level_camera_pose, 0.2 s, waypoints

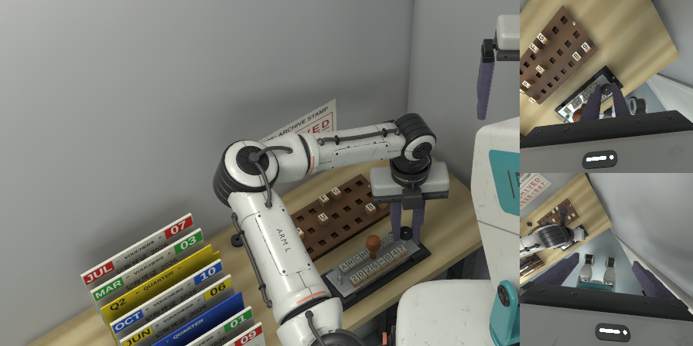R 322 962 902, 0 100 0, 100 0 -10, 128. L 158 1313 943, 0 100 -1, 100 0 3, 24. Camera 2149, -7 76 64, 100 9 0
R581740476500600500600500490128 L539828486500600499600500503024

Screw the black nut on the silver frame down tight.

R580740476 L539828486500600500591500458000
